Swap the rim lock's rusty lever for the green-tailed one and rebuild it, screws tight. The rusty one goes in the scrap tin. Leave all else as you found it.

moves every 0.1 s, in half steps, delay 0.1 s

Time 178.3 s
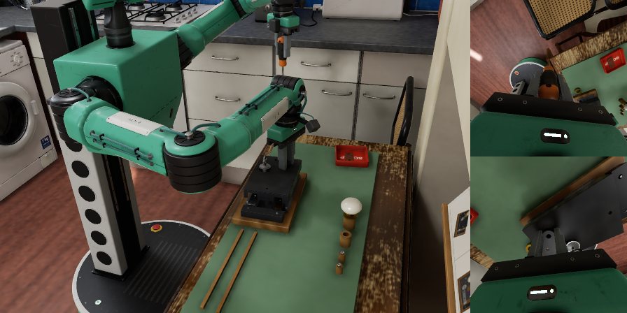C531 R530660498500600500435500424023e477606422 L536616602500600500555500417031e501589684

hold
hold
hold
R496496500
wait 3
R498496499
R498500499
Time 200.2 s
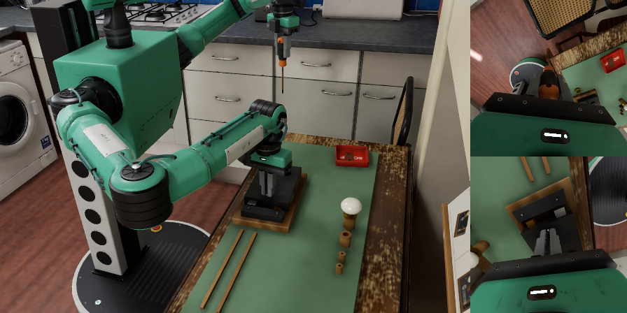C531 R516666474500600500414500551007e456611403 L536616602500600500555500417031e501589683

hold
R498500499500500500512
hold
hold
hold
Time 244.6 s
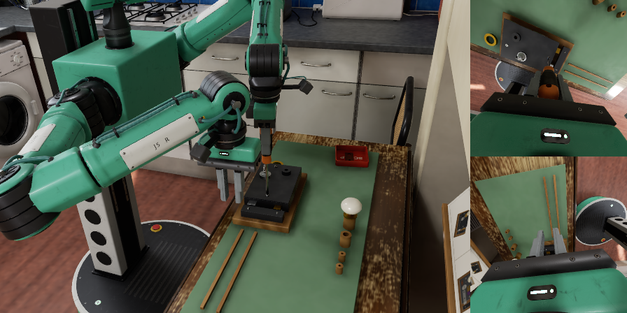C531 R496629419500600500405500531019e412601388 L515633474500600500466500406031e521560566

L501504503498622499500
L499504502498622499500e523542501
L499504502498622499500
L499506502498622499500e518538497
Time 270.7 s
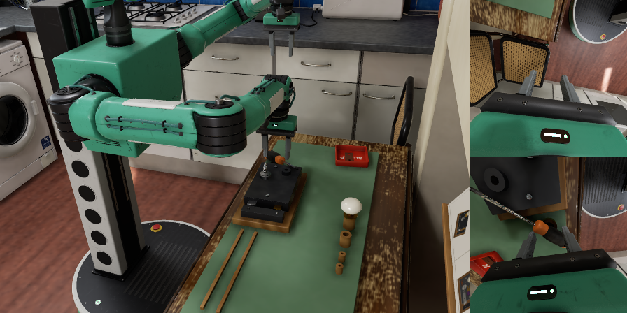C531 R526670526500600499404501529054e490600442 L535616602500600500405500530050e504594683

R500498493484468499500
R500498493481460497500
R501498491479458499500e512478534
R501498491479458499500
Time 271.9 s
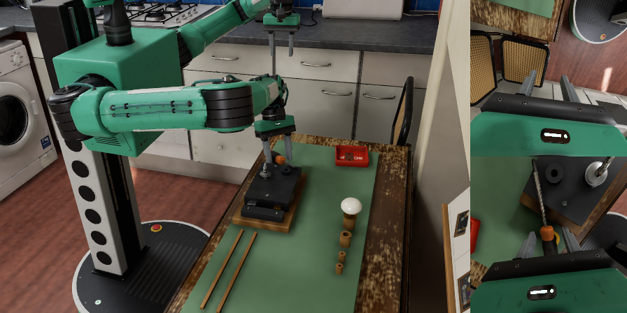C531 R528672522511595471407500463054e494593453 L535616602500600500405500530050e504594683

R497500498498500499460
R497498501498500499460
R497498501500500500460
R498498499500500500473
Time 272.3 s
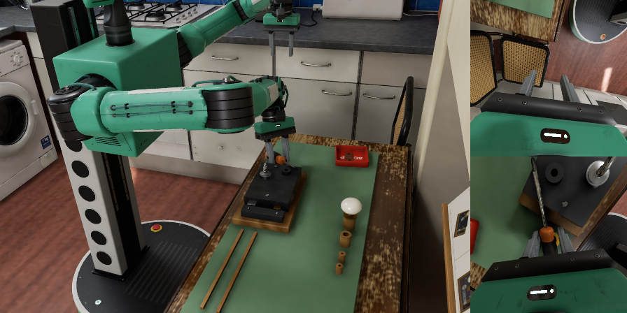C531 R528673522511595470407500463026e494593454 L535616602500600500405500530050e504594683

hold
hold
R498482499
R498464499e495478497
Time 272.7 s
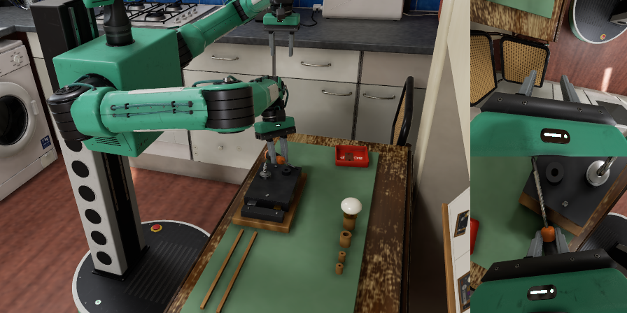C531 R528672522511595470407500463026e494593454 L535616602500600500405500530050e504594683

R497436498e490460496
R500414496501502498500e486454491
R514414490504508500500e486460489
R533434481506514502500
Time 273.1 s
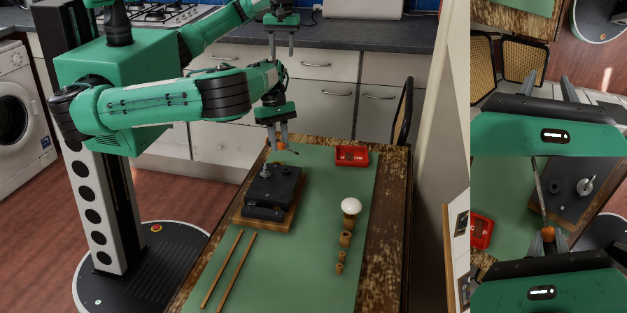C531 R529656521511595471406500465026e491584452 L535616602500600500405500530050e504594683

R560462469512524500500
R581486461514534500500
R592498456517538499500
R594500456517538499500e505528496
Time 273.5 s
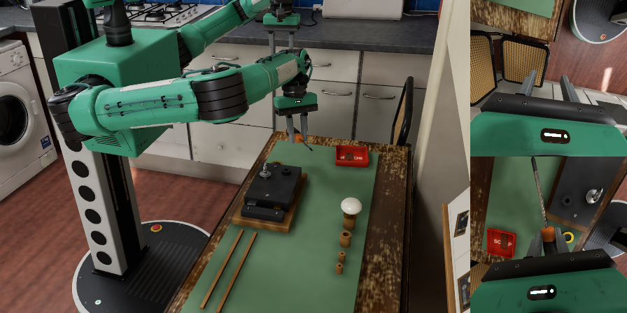C531 R545652514505598479401502487026e491587449 L535616602500600500405500530050e504594683

R595498454517538499500e507524504
R595498454517538499500e512528515
R596500457518538497500e513530520
R595502458518538497500e519532533
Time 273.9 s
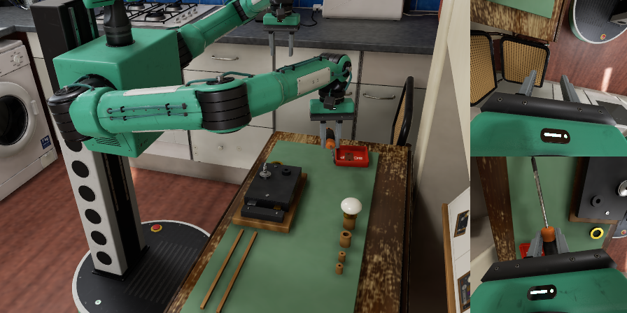C531 R566652504500600491401501516026e493592451 L535616602500600500405500530050e504594683

R584508461515534498500e519532538
R567522469513528499500e519536541
R540538482506518499500e513534532
R516556494501508498500e510534521
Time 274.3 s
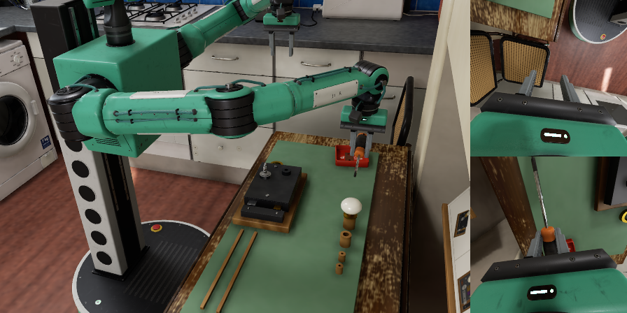C531 R580655497499600501406499535026e495597456 L535616602500600500405500530050e504594683

R504564498
R498568499
R497566501
R497562501
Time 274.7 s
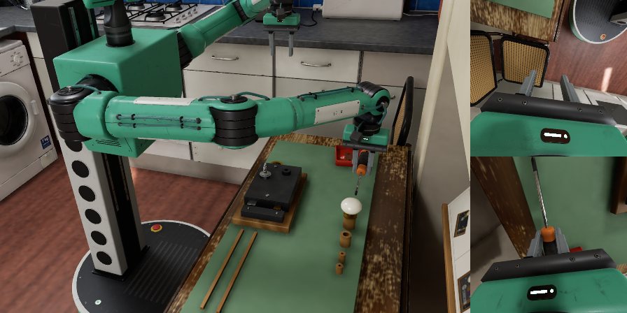C531 R581671497500600500407500536026e497606458 L535616602500600500405500530050e504594683

R497544501
R497526501
hold
R497502498500500500519
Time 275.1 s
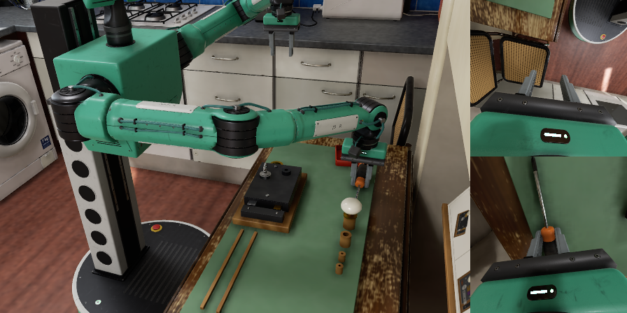C531 R581678497500600500407500536026e497611458 L535616602500600500405500530050e504594683

hold
hold
hold
hold
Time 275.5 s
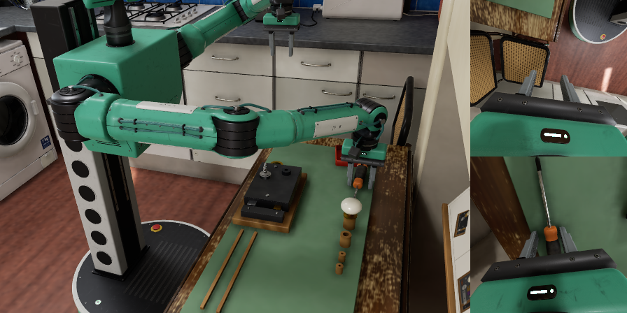C531 R581678497500600500407500536045e497611459 L535616602500600500405500530050e504594683

hold
hold
hold
R498484499
R497468501
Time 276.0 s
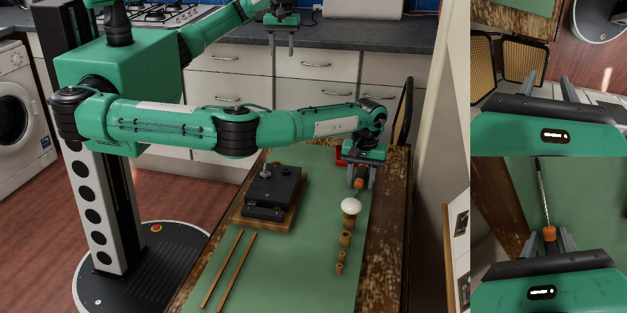C531 R581677497500600500407500536045e497610459 L535616602500600500405500530050e504594683

R496444500e501468503
R490426501
R476428508
R457446520
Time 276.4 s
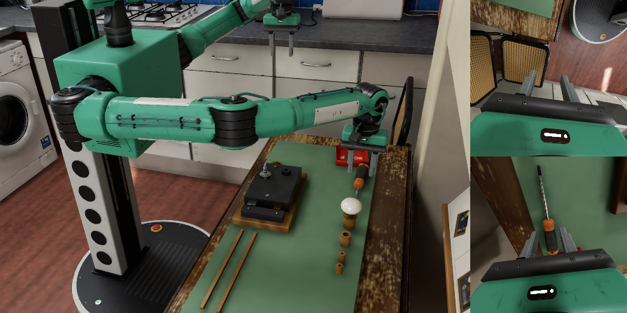C531 R579664498500600500407500536045e496602456 L535616602500600500405500530050e504594683

R433468531502498501500
R418486540500496500509e483482459
R408496544e482484460
R407498545500498500500e486488470
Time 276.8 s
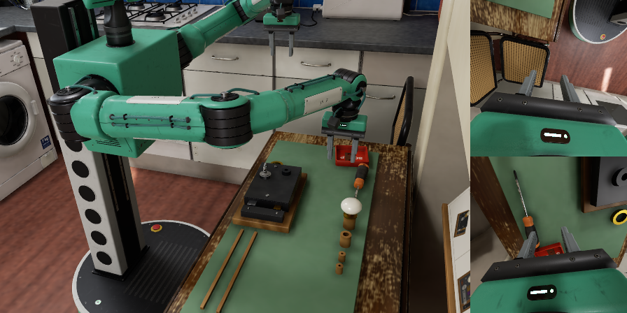C531 R564660506501600500406500535054e492598447 L535616602500600500405500530050e504594683

R407500545502498501500e489494476
R406500547502498501500e488492478
R405498546502498501500e492492486
R406500544e495494492
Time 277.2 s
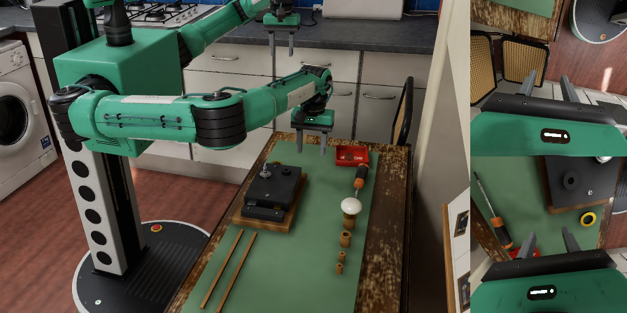C531 R547660515501600501406501534054e490596442 L535616602500600500405500530050e504594683

R411504543500496500500e498494499
R419510541
R439524533
R459538519
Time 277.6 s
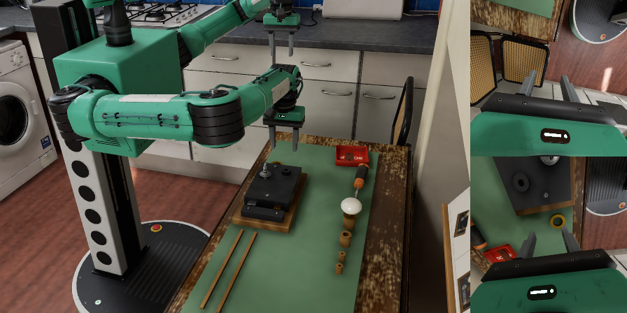C531 R528663525501600500405501532054e489595441 L535616602500600500405500530050e504594683

R480538509
R492528502
R498516499
R498504499
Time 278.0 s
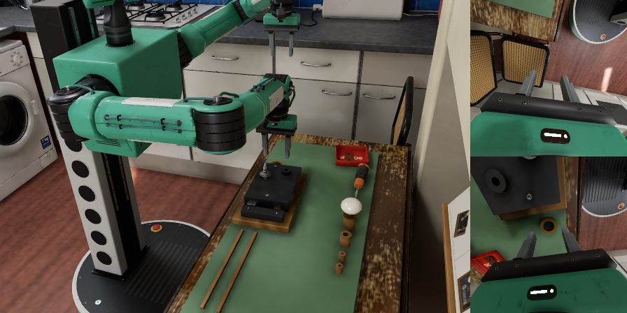C531 R526669526500600501405500532054e490599442 L535616602500600500405500530050e504594683

hold
hold
R497506498
R497516498499498502500
R497530498
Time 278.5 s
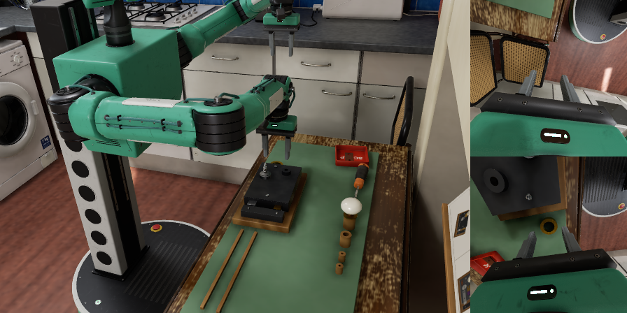C531 R526670526501600501405500532054e490599442 L535616602500600500405500530050e504594683

R497538498
R497532498e502514501
R497520498
R498508499
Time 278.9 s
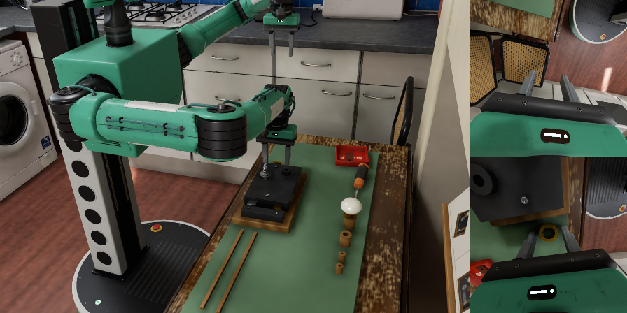C531 R526677526500600500405500531054e490603442 L535616602500600500405500530050e504594683

R497502501
hold
R497498501502500501460
R498498499500500500460
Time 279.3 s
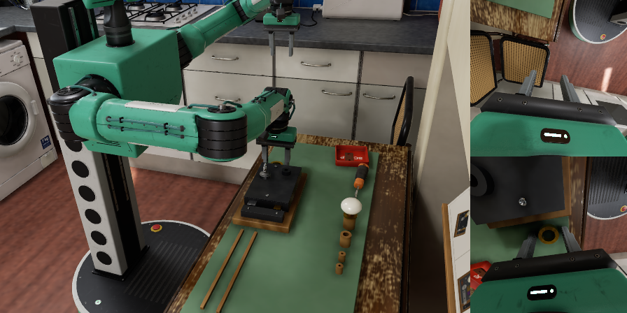C531 R526679526500600500405500531054e490603442 L535616602500600500405500530050e504594683

R498498499500500500460
R498498499500500500490
R498498499500500500490
R498498499500500500490
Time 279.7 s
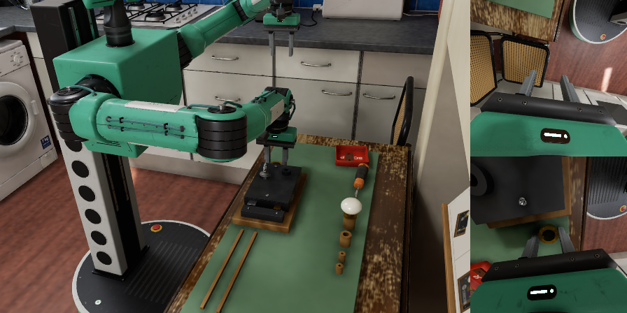C531 R526678526499600500405499531039e490603442 L535616602500600500405500530050e504594683

hold
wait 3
R498486499
R497470498
R497446498
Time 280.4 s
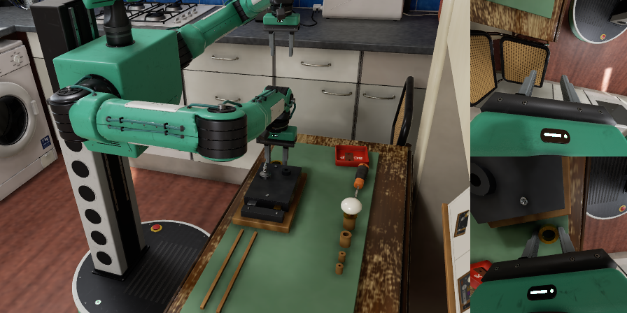C531 R526676526499600500405499531039e490602442 L535616602500600500405500530050e504594683

R499428494
R502428478
R505442458e480470471
R508466434e471478456
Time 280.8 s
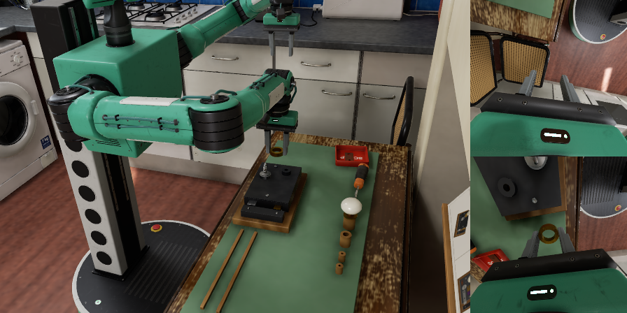C531 R526663523499600500405499531039e489596440 L535616602500600500405500530050e504594683

R513484416
R513496409
R513498416
R509498437
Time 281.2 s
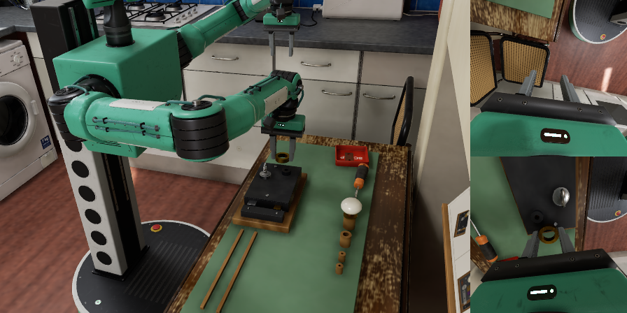C531 R529660504499600501405499531039e479594426 L535616602500600500405500530050e504594683

R506498461
R502498482
hold
hold
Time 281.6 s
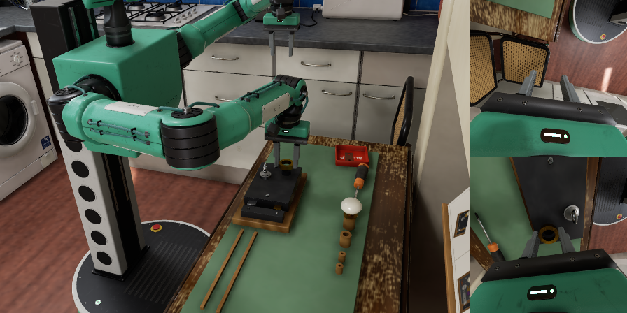C531 R530660499499600500405499531039e477595423 L535616602500600500405500530050e503594683

hold
R497498501499500497500
R497502501499502497500
R497506501
R497508501
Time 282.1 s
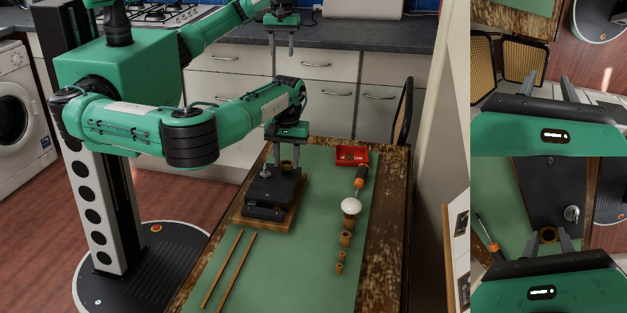C531 R530661499500600500405500532039e477595423 L535616602500600500405500530050e504594683

R498508499501500498500
R498508499
R498510499
R497510501e504500505
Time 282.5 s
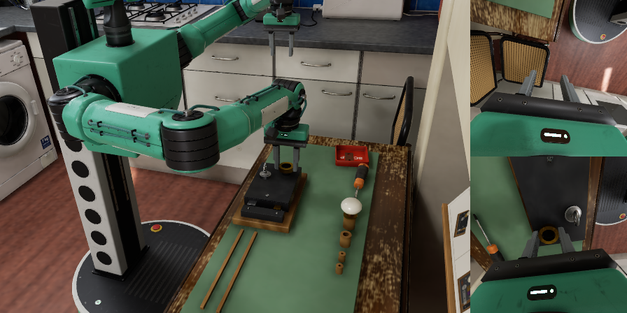C531 R530663499501600500405500532039e477597423 L535616602500600500405500530050e504594683

R497510501
R498508499
R498508499
R498506499
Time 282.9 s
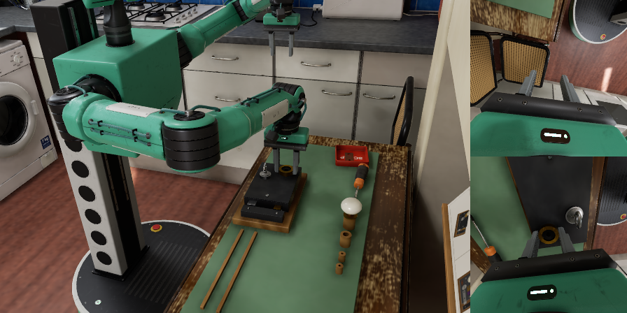C531 R530666499501600500405500532039e477597423 L535616602500600500405500530050e504594683

R498504499
hold
hold
R498498499
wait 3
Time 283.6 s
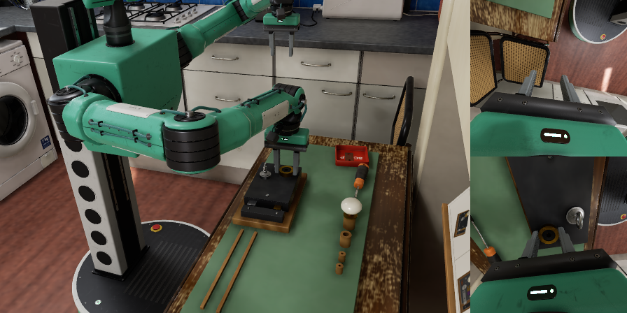C531 R531666499500600500405500532039e477597423 L535616602500600500405500530050e504594683

R498498499500500500513
hold
hold
hold
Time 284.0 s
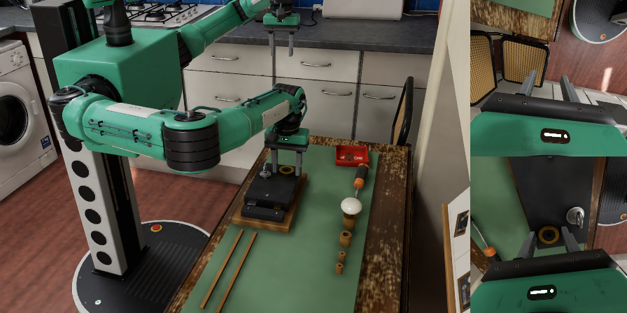C531 R531666499500600500405500532052e477597423 L535616602500600500405500530050e504594683

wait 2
R496492500
R497482498
R500466493
R507456485
R524460466
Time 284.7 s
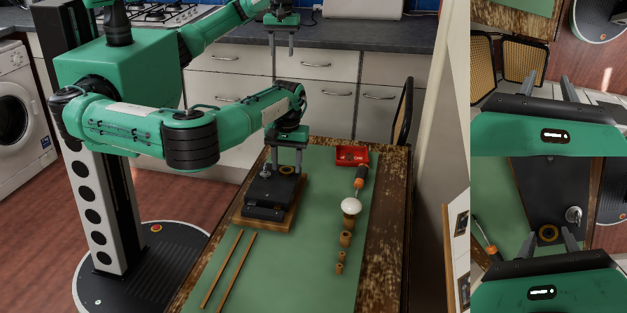C531 R531661498500600500405500532052e476594423 L535616602500600500405500530050e504594683

R540474447
R551488431e490500489
R556496422500500500511e492502490
R561498418e494508491
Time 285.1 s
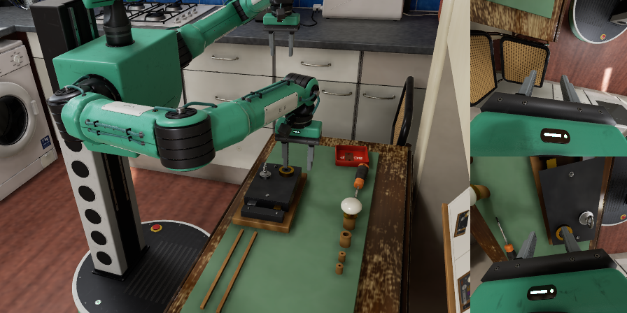C531 R540657486500600500405500532052e474594420 L535616602500600500405500530050e504594683

R560498420e501512498
R561498418e505510503
R561498418e509510508
R558500423e511508512
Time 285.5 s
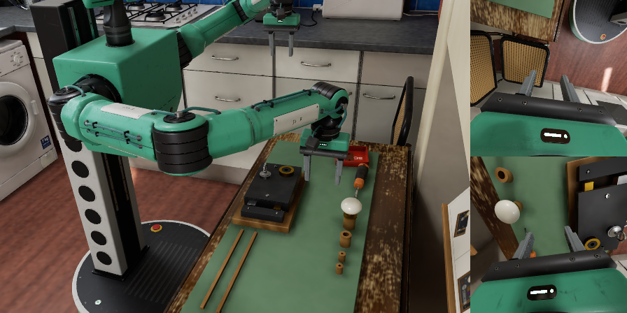C531 R552657471500600501405500532063e474595420 L535616602500600500405500530050e503594683

R551500431
R537498450
R522500469
R509500486
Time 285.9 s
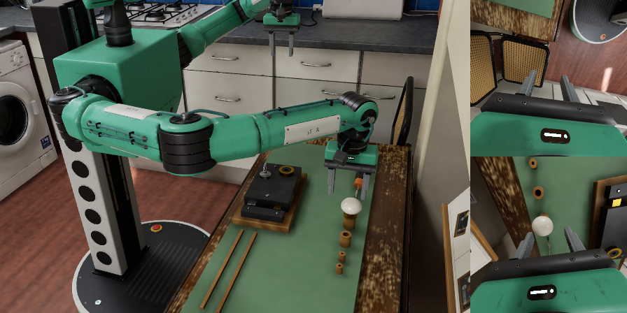C531 R563657456500600500405500532063e476597422 L535616602500600500405500530050e504594683

hold
R498498499
hold
R498500499
R498506499
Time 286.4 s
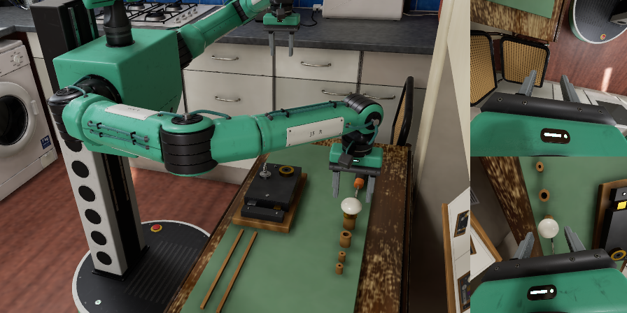C531 R564657454500600500405500532063e476597422 L535616602500600500405500530050e503594683

R500516500
R500530500
R500540500
R498534499
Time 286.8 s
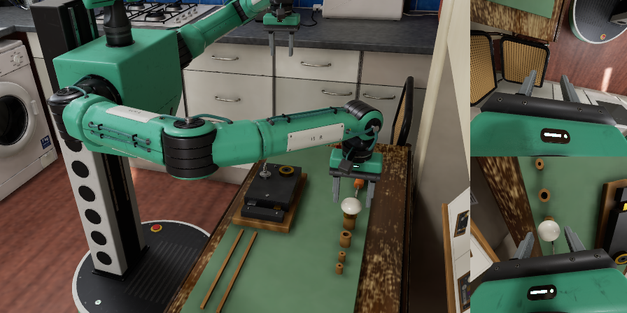C531 R565662455500600500405500532063e477600422 L535616602500600500405500530050e504594683

R496522500
R496508500500502500500
hold
R498498499500500500500
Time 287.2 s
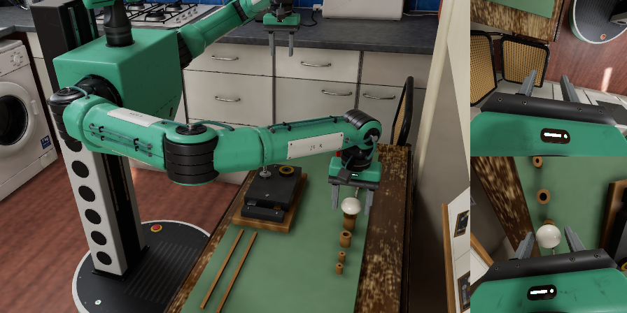C531 R564666455500600500405500533063e477603422 L535616602500600500405500530050e504594683

R498498499500500500460
R498498499500500500460
R498498499500500500460
R498498499500500500490
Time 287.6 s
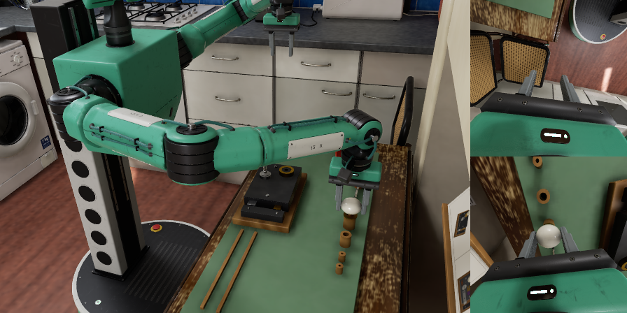C531 R565666455500600500405500532047e477603422 L535616602500600500405500530050e504594683

R498498499500500500490
R498498499500500500490
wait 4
R498484499
R498466499e502484504
